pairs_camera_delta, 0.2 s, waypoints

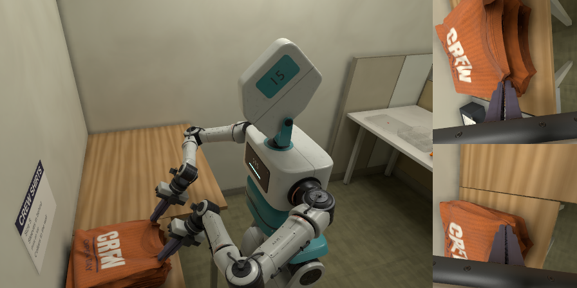R -260 310 1215, -58 77 27, 76 40 51, 2. L -194 407 1049, -65 71 28, 72 45 52, 4. Base. Camera 1771, 2 -85 -52

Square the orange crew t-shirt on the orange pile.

R: position x=+0 y=+0 z=+0 rotation rx=+0.2 ry=-0.1 rz=+0.1 grip=+2 | L: position x=+0 y=+0 z=+0 rotation rx=+0.0 ry=+0.1 rz=-0.1 grip=-3 | base forward=+0 left=+0 turn_left=+0.0
